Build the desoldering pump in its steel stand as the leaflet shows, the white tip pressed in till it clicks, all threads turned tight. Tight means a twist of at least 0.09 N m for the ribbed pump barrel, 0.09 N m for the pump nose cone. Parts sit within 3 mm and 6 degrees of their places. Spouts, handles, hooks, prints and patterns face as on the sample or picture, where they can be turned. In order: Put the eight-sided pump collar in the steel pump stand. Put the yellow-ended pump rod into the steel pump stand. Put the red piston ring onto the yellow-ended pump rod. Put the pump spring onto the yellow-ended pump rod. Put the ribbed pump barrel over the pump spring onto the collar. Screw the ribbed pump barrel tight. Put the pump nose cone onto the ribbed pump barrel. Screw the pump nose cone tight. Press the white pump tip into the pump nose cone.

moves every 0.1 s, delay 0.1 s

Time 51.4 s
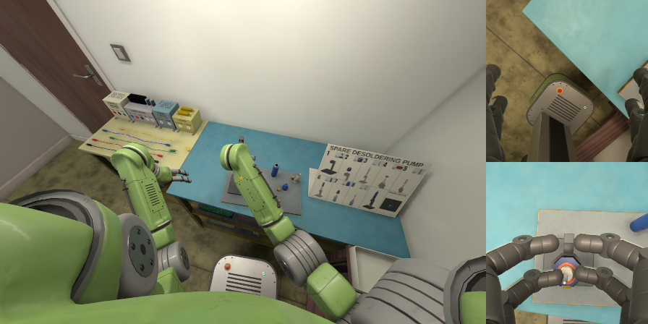C555 R498646356505584553599501489012t518486631i518514630m482515634r482487631e534615260 L424653330505598517588487546126t518574647i518426647m482426647r482574647e451623255

R501493499m500508497r500480503
Rr500501494
Rr500510493
Rr500510494
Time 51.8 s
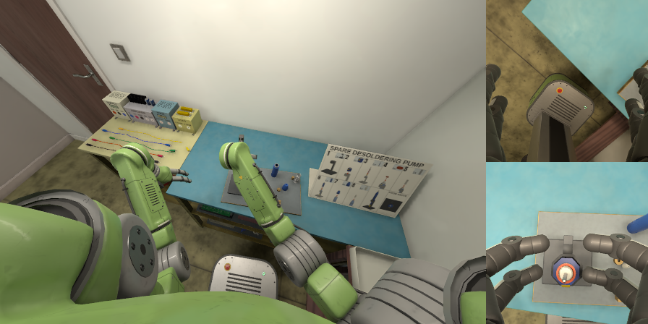C555 R498644355506584554599500489030t518477631i518523631m482523631r482469635e534614260 L424653330505598517588487546126t518574647i518426647m482426647r482574647e451622255

R501499499r500506497
hold
Rt500503500i500496500m500496500r500504500
R500503499t500504500i500495500m500495500r500505500
